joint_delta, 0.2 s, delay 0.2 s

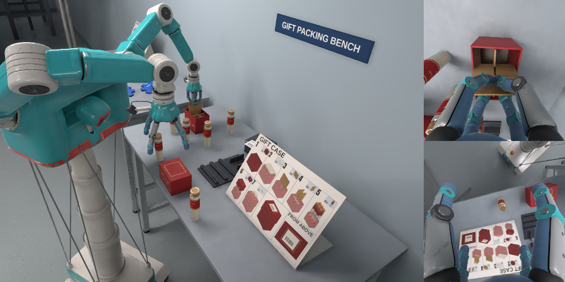R joints 124 31 -104 76 -49 79 149, 468 -37 417, 0 0 -100, 0 100 0, 126, tips 0 -73 123, 72 0 123, 0 72 123, -72 0 123. L joints 19 123 -84 106 -49 27 73, 142 662 150, 5 -1 -100, -32 95 -2, 3, tips 0 8 123, 8 0 123, 0 -9 123, -8 0 124. Torso joints 606. Base. Camera 934 -639 916, -38 74 -56, 88 48 4

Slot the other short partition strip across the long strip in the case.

Rt500500500m500500500 L477457513481450482524497t500493496i492502496m499508496r510502495 B500500500
